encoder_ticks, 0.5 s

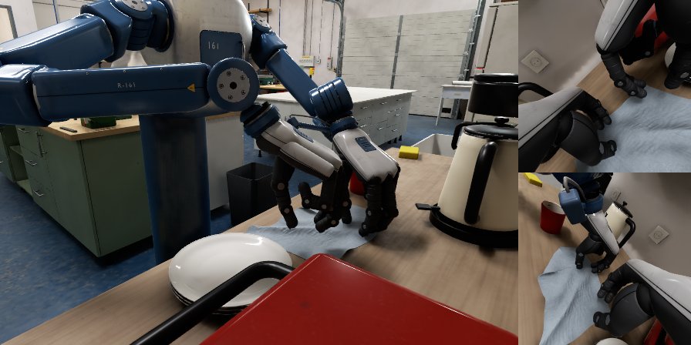R joints 49 61 -56 111 68 -56 6, 699 -283 68, 1 1 -100, 78 63 2, 31, tips 21 40 177, 34 92 178, 9 93 178, -14 58 94, -30 56 85. L joints 48 8 -60 94 18 -84 47, 740 -141 22, 1 0 -100, -96 27 -1, 35, tips 22 -38 177, 34 -95 178, 9 -94 177, -14 -57 94, -30 -55 84. Torso joints 451. Camera 988 -747 344, -62 71 -32, 75 66 0
2605,2747,1410,3312,2824,1416,2112,31,21,40,177,34,92,178,9,93,178,-14,58,94,-30,56,85,2591,2136,1366,3112,2254,1092,2582,35,22,-38,177,34,-95,178,9,-94,177,-14,-57,94,-30,-55,84,451

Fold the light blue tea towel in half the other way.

2607,2733,1407,3295,2821,1414,2106,31,21,40,177,34,92,178,9,93,178,-14,58,94,-30,56,84,2589,2137,1364,3110,2252,1095,2583,22,22,-49,174,33,-89,176,9,-90,176,-14,-57,90,-30,-56,81,450
